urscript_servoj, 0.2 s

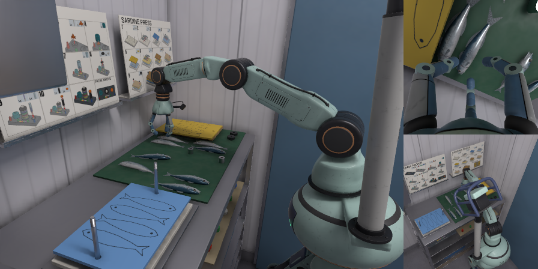R joints 13 55 41 2 76 -108, 654 -150 971, 0 0 -100, -8 100 0, 51, tips 0 -34 147, 29 17 147, -29 16 147. Torso joints 280. Base. Camera 123 815 1381, 31 -88 -36, -94 -35 4
servoj([0.2235, 0.9590, 0.7196, 0.0305, 1.3331, -1.8767])
rq_move(164)
set_thumb([0.000, -0.034, 0.147])
set_index([0.029, 0.017, 0.147])
set_middle([-0.029, 0.016, 0.147])
set_torso([0.280])
set_base([0.000, 0.000, 0.0000])

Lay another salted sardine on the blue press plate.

servoj([0.2232, 0.9791, 0.7362, 0.0300, 1.2950, -1.8782])
rq_move(163)
